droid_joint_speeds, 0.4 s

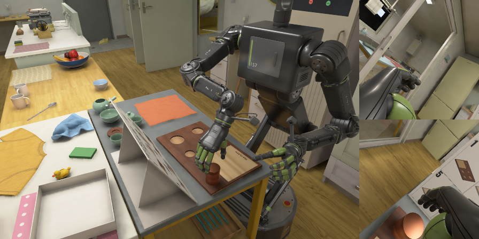R joints 72 -3 -87 79 36 -80 77, 504 136 864, -1 1 -100, 99 14 -1, 82, tips 15 -2 124, 21 95 125, 4 95 125, -13 95 122, -28 94 107. L joints -23 19 -1 121 94 24 -9, 446 290 936, 93 -36 -4, -35 -86 -37, 80, tips 15 1 125, 21 -94 126, 4 -94 125, -12 -95 122, -28 -96 107. Torso joints 404. Base. Camera 979 587 1444, -50 -69 -52, -80 61 -3

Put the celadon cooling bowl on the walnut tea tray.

[0.25, 0.02, 0.02, 0.30, 0.23, -0.25, 0.15, 0.12, 0.000, 0.000, 0.000, 0.000, 0.000, 0.000, 0.000, 0.000, 0.000, 0.000, 0.000, 0.000, 0.001, 0.003, -0.002, 0.00, 0.00, 0.00, -0.01, -0.01, 0.00, 0.01, 0.16, 0.000, 0.000, 0.000, 0.000, 0.000, 0.000, 0.000, 0.000, 0.000, 0.000, 0.000, 0.000, 0.000, 0.000, 0.000, 0.001, 0.000, 0.000, 0.000]
